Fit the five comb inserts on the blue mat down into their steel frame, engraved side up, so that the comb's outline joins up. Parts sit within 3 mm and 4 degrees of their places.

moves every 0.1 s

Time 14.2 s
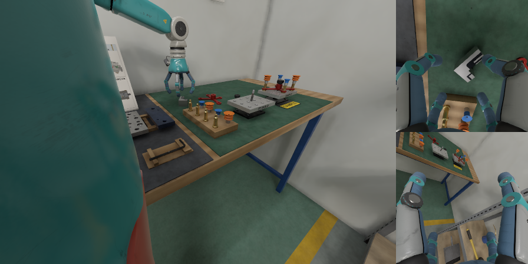C532 R607478203504532595600505494126t500427623i572500623m500572623r428500623e583527132 L484544403500600500504500600080t500547623i546500623m500454623r454500623e431469358 E558532

hold
hold
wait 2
L500497499
hold
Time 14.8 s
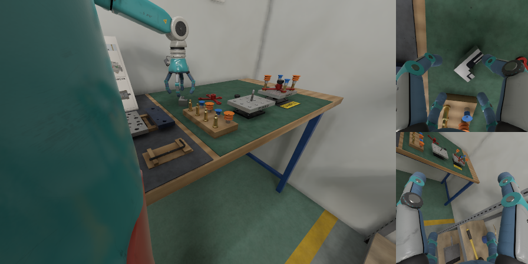C532 R607478203504532595600505494126t500427623i572500623m500572623r428500623e583527132 L484544402500600500505500600080t500547623i546500623m500454623r454500623e431469358 E558532

L500498500
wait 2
Lt500509500i490500500m500510500r497500500
Lt500511501i487500500m500511500
Lt500510501r497500500
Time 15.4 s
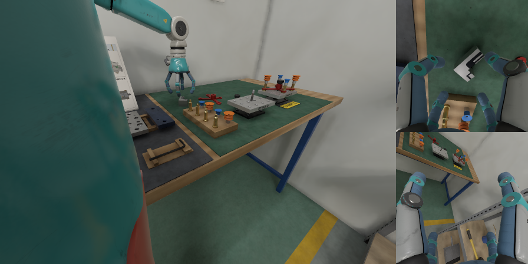C532 R607478203504532595600505494126t500427623i572500623m500572623r428500623e583527132 L484544403500600500505500600080t500552624i542500623m500458623r453500623e431469358 E558532

Lt500508501
Lt500509500
Lt500509499
Lt500508499m500501500
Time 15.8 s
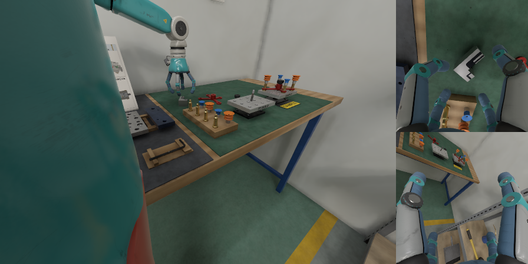C532 R607478203504532595600505494126t500427623i572500623m500572623r428500623e583527132 L484544402500600500505500600088t500566624i534500623m500464623r451500623e431469358 E558532

hold
Lt500503499
hold
hold
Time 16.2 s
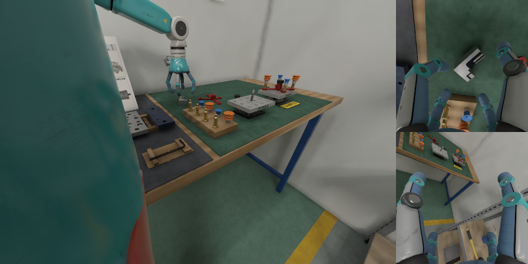C532 R607478203504532595600505494126t500427623i572500623m500572623r428500623e583527132 L484544402500600500505500600093t500571623i534500623m500465623r451500623e431469358 E558532

L500504500t500486500i495500500m500506500r505500500
L500509500t500485500
L500513501500501500500t500487500i494500500m500506500
L500514501t500490500i494500500m500506500r505500500
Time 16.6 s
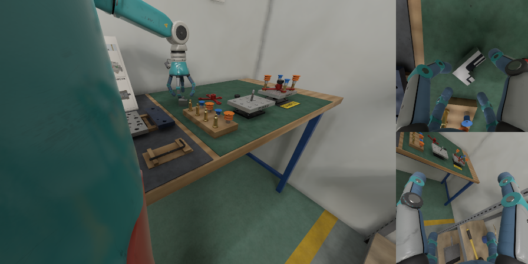C532 R607478203504532595600505494126t500427623i572500623m500572623r428500623e583527132 L484547403500600500505500600073t500557623i529500623m500470623r455500623e432471358 E558532

L500512500t500491500i494500500m500506500r505500500
L500509500t500492500i494500500m500506500r505500500
L499506500t500494500i494500500m500506500r505500500
L499504499t500499500i494500500m500506500r505500500
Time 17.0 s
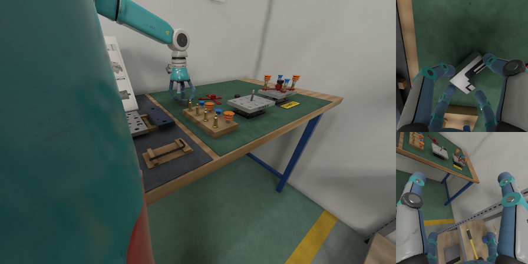C532 R607478203504532595600505494126t500427623i572500623m500572623r428500623e583527132 L484552403500600500506500600058t500548623i522500624m500477623r460500623e433473359 E558532

Lt500500499i494500500m500506500r505500500
Lt500500499i494500500m500501500r505500500
Lt500499500i494500500m500500499r506500500
Li498500500r506500500
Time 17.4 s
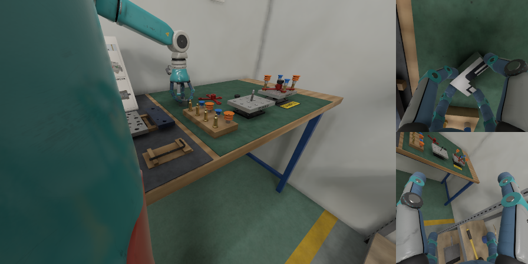C532 R607478203504532595600505494126t500427623i572500623m500572623r428500623e583527132 L484553403500600500506500600058t500550623i516500624m500478624r466500624e433474359 E558532

Lt500497500i497500498m500504498r502500499
Lt500491500i488500494m500513495r511500497
Lt500484498i480500488m500521490r519500493
Lt500481497i476500485m500525487r525500490
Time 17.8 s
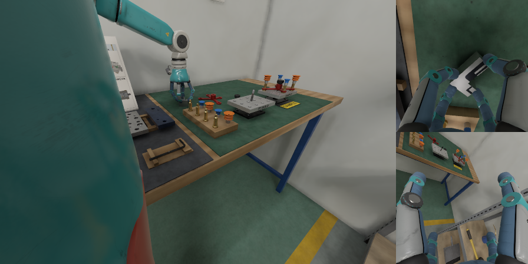C532 R607478203504532595600505494126t500427623i572500623m500572623r428500623e583527132 L484553403500600500506500600055t500548623i515500623m500480623r467500623e433474359 E558532

Lr524500491
hold
Lt500482498i477500487
Lm500523488
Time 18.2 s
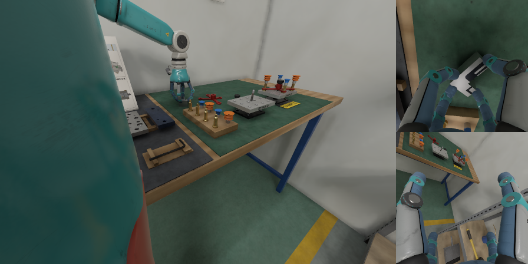C532 R607478203504532595600505494126t500427623i572500623m500572623r428500623e583527132 L484553403500600500506500600054t500548623i515500623m500480623r467500623e433474359 E558532

L500497500
L500491500
L499481500500501500500
L499466500500509500500
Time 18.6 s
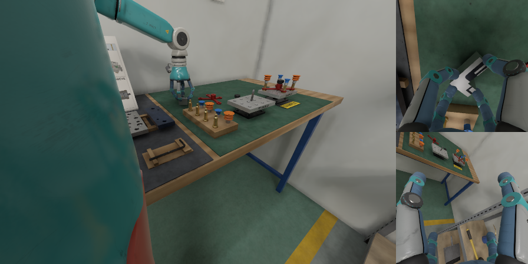C532 R607478203504532594600505494126t500427623i572500623m500572623r428500623e583527132 L484550403500600500506500600054t500548623i515500623m500480623r467500623e432472358 E558532

L500454499501519500500
L502452498503528499500
L503454496504534499500
L506458493505537500500
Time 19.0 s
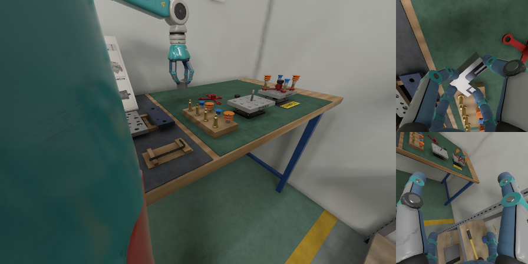C532 R607478203504532595600505494126t500427623i572500623m500572623r428500623e583527132 L485530402501600504544496590054t500548623i515500623m500480623r467500623e429463356 E558532

L509462490506538500500
L512468486508538500500
L515473483511537499500
L517479480513536498500
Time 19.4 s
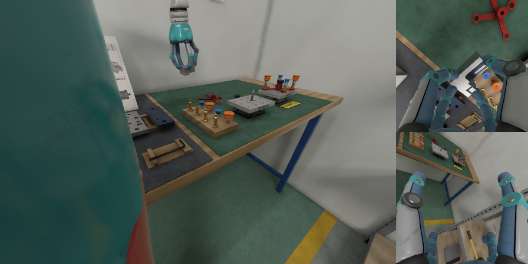C532 R607478203504532594600505494126t500427623i572500623m500572623r428500623e583527132 L491517397506599515586488550054t500548623i515500623m500480623r467500623e426456353 E558532

L519483478515536499500
L521487476517535500500
L523491474518533500500
L525493473517530502500
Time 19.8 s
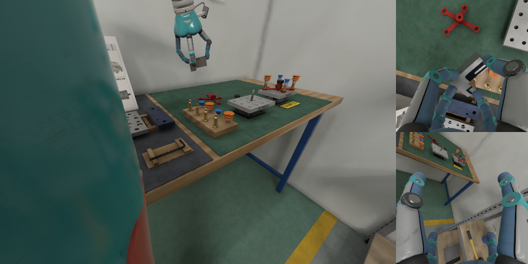C532 R607478203504532595600505494126t500427623i572500623m500572623r428500623e583527132 L499512388516594531598482501054t500548623i515500623m500480623r467500623e422450349 E558532

L525492474516526504500
L520494479511518503500
L513495486505510502500
L505496493
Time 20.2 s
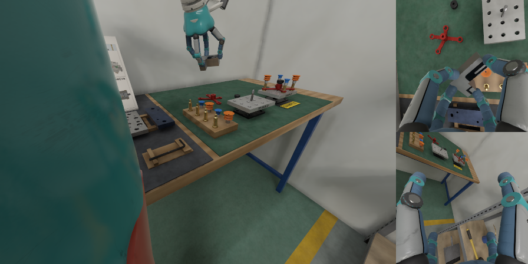C532 R607478203504532595600505494126t500427623i572500623m500572623r428500623e583527132 L510510378525587542593491464054t500548623i515500623m500480623r467500623e425453352 E558532

L501497498500501500500
hold
hold
L499498499t500482497i478499486m500522489
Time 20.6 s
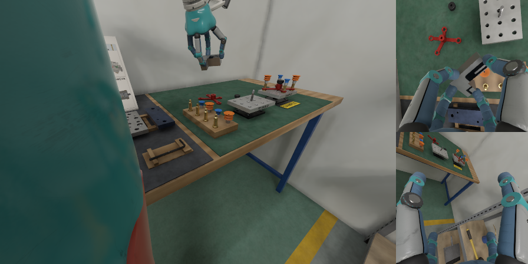C532 R607478203504532595600505494126t500427623i572500623m500572623r428500623e583527132 L510510378525587542593491463054t500548623i515500623m500480623r467500623e425453352 E558532

hold
B498500501
B494500503
B487500507
